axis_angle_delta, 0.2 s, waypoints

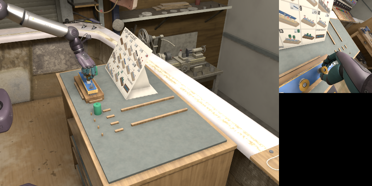R 557 143 122, -9 16 -98, 50 -85 -18, 19, tips 15 28 124, 24 62 125, 6 63 125, -10 42 56, -22 42 51. Base. Camera 266 -1140 792, 36 77 -52, 91 -42 0

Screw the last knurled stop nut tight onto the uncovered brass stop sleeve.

position: -0.1 0.0 0.0; rotation: -0.02 0.01 -1.00 37.0; gripper: 0.5; thumb: 0.1 1.0 -0.2; index: -0.1 -0.6 -0.2; middle: 0.0 -0.6 -0.2; ring: 0.0 -0.1 0.0; little: 0.0 0.0 0.0
base: 0.0 0.0 0.0
